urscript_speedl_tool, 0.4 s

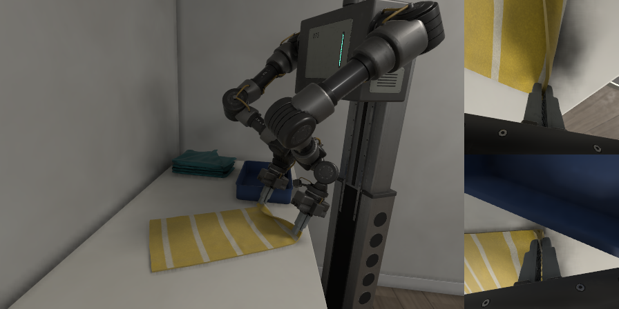R 134 470 997, -38 92 -13, 87 40 29, 4. L 223 472 790, -39 91 -13, 86 41 29, 3. Base. Camera 503, 1 27 96, 100 -3 0

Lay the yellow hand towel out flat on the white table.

speedl(in_tool([0.000, 0.021, -0.017, -0.14, 0.01, 0.00]), a=5) # right
rq_move(255) # right
speedl(in_tool([0.000, 0.017, -0.005, -0.14, 0.01, 0.02]), a=5) # left
rq_move(254) # left
set_base([0.000, 0.000, 0.000])
